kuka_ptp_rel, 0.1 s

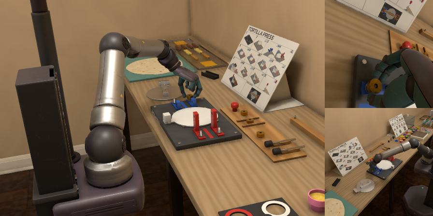R joints -71 51 -24 58 -19 68 87, 476 485 54, -1 0 -100, 91 -41 -1, 27, tips 15 24 124, 24 67 125, 6 66 125, -10 43 56, -22 42 51. Torso joints 582. Base. Camera -15 -1067 682, 21 90 -39, 96 -26 -7

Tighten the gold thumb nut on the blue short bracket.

PTP_REL {A1 3.05, A2 -2.95, A3 3.53, A4 4.31, A5 -0.55, A6 -7.85, A7 -9.76}
GRIP(29.2)
